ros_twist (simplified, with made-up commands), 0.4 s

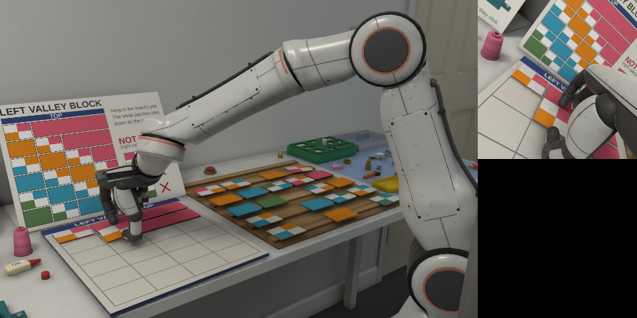R 648 281 17, 12 -1 -99, 99 1 12, 26, tips 24 33 156, 24 97 156, 9 63 91, -14 59 82, -31 59 74. Base. Camera -243 666 479, 75 -60 -30, -62 -78 2

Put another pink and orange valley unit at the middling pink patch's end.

twist: {linear: {x: -0.001, y: 0.001, z: -0.011}, angular: {x: 0.00, y: 0.00, z: 0.00}}
gripper: {position: 0.025}
thumb: {thumb_x: 0.000, thumb_y: -0.008, thumb_z: 0.002}
index: {index_x: -0.002, index_y: 0.007, index_z: 0.002}
middle: {middle_x: 0.000, middle_y: 0.000, middle_z: 0.000}
ring: {ring_x: -0.001, ring_y: 0.003, ring_z: -0.002}
little: {little_x: 0.000, little_y: 0.000, little_z: 0.000}
cmd_vel: {linear: {x: 0.000, y: 0.000}, angular: {z: 0.000}}
